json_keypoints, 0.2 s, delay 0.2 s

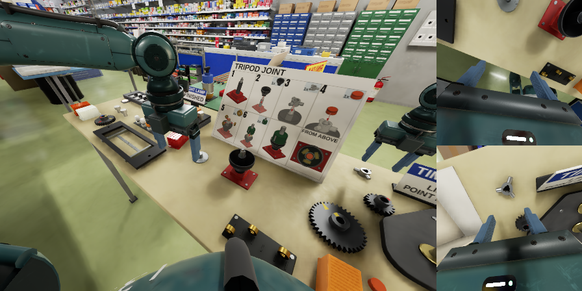R 480 -457 97, 0 0 -100, -51 -86 -1, 62. L 385 141 177, 1 1 -100, -34 -94 -1, 96. Base. Camera 114 9 421, 77 8 -63, 10 -99 0
{"right": {"points": [480.1, -457.9, 216.9, 501.6, -422.1, 97.1, 459.4, -492.9, 96.7]}, "left": {"points": [383.9, 139.8, 297.1, 365.7, 85.9, 176.4, 404.8, 195.5, 177.7]}, "base": [0.0, 0.0, 0.000]}

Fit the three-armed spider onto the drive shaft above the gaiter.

{"right": {"points": [524.1, -476.0, 184.6, 550.3, -443.3, 64.9, 500.4, -508.9, 64.4]}, "left": {"points": [356.9, 201.1, 294.3, 336.5, 147.1, 174.0, 375.7, 256.8, 174.5]}, "base": [0.0, 0.1, 0.000]}
